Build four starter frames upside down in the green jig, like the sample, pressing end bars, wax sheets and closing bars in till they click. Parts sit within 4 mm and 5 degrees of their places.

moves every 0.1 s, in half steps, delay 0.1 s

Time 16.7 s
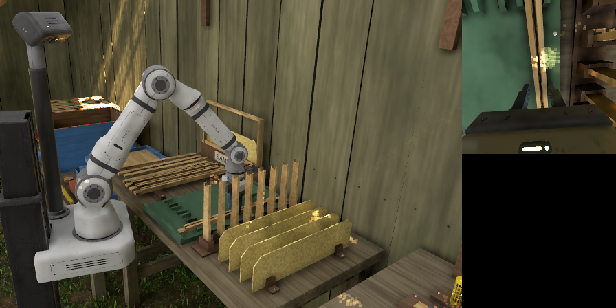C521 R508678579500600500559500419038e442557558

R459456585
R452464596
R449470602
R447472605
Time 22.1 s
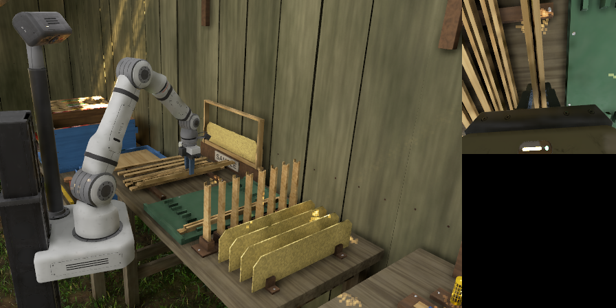C521 R464671639500600500559500419025e422554579

R571498401
R571498399
R571500399
R571500401
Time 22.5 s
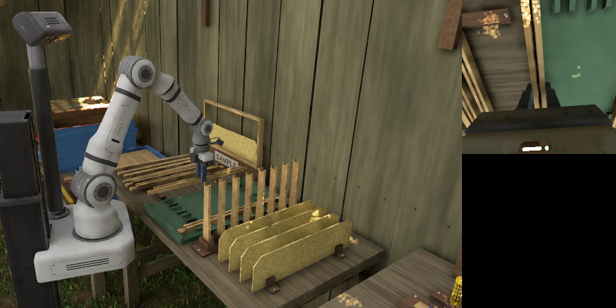C521 R480671617499600500559500419025e426553571

R571498401
R572500403
R566506410
R558516421
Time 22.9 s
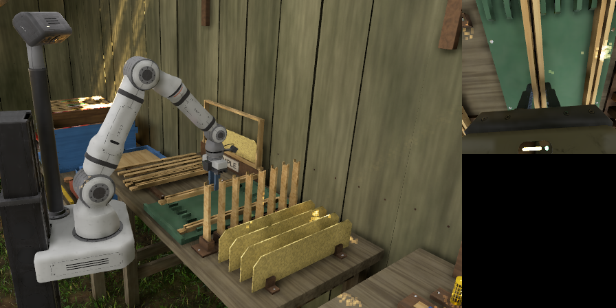C521 R494672598499600500559501419025e432553563

R538528447
R519536474
R505526493
R502510498
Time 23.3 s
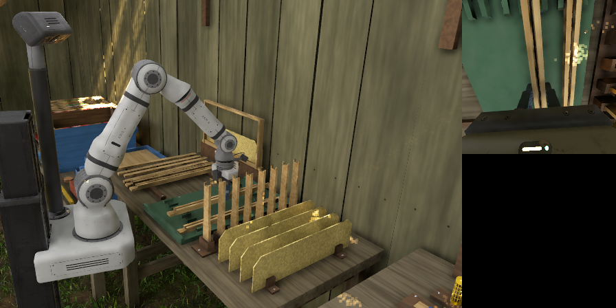C521 R499678590499600500559500419025e438555562

R500500500
hold
hold
hold
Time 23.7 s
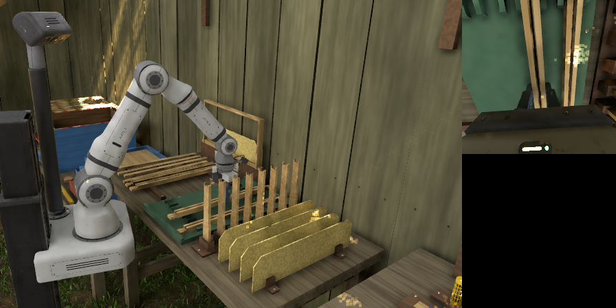C521 R499678590500600500559500419025e438556562

R500508500
R500518500
R500524500
R500522500
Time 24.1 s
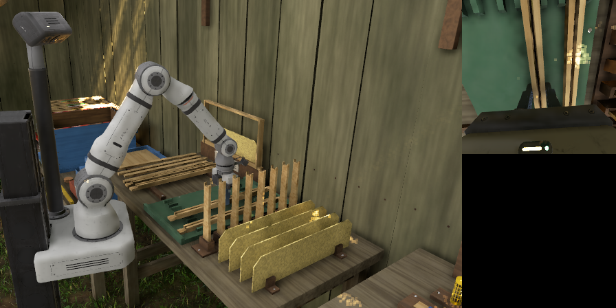C521 R499681590500600500559500419025e440557563

R498522500
R498520502
R500512502
hold
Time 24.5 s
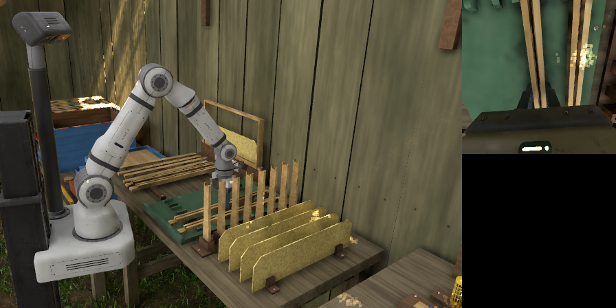C521 R499684591499600499559500419025e442558564

R500502500
hold
hold
R500500500500500500500
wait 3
R500500500500500500513
hold
hold
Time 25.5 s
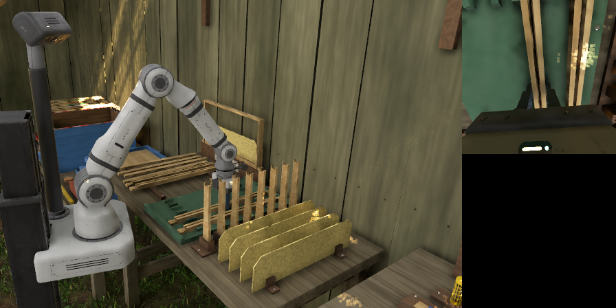C521 R499684591499600499559500419034e442558564

hold
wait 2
R498480504
R495460511
R485444532
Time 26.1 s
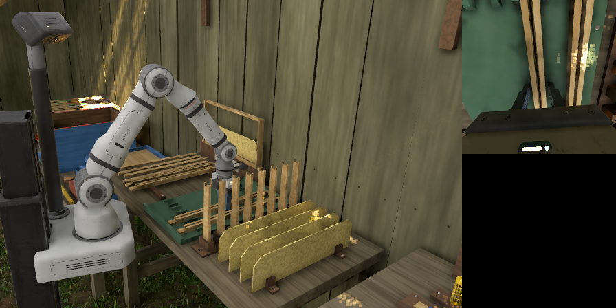C521 R499682591499600499559500419038e439557564

R472444555
R463454579
R456464590
R452472596
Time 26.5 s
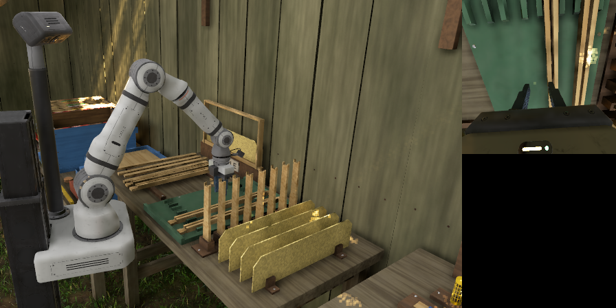C521 R493672603500600499559499419038e432554567

R453472598502500500500
R453472598
R453470598
R453472598
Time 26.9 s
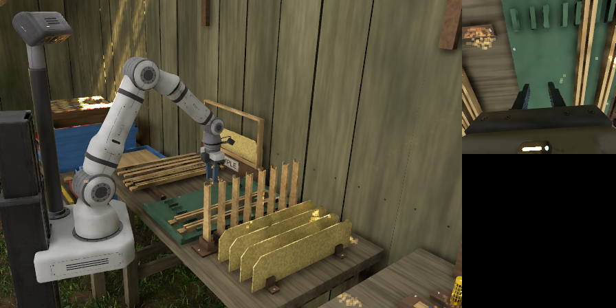C521 R484666622500600499559499419038e427554573

R453472598
R453472598
R453472598
R452472596
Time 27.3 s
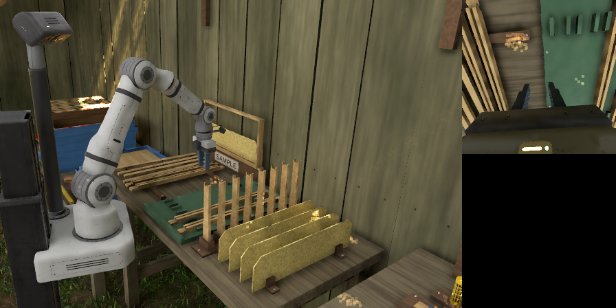C521 R474661642500600499559499419038e423556581

R452472596
R454472594
R457474587
R467480568
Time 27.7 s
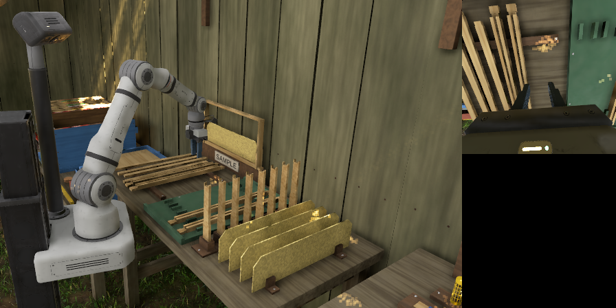C521 R465655661500600499559499419038e421559590

R477486547
R489494525
R495496511
hold
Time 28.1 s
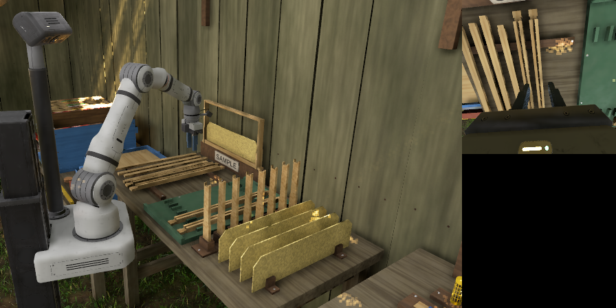C521 R461653670500600499559499419038e420561593

hold
hold
R491516491
R478536484
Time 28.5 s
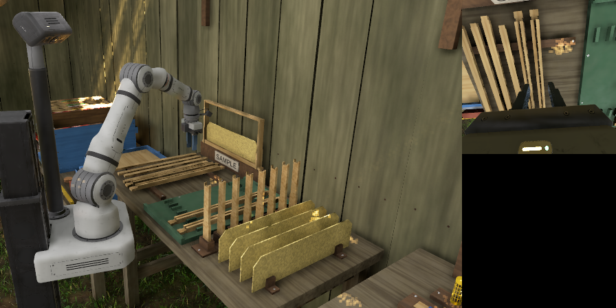C521 R461653670500600500559500419038e420561593

R465560474
R456576469
R456584467
R460584470
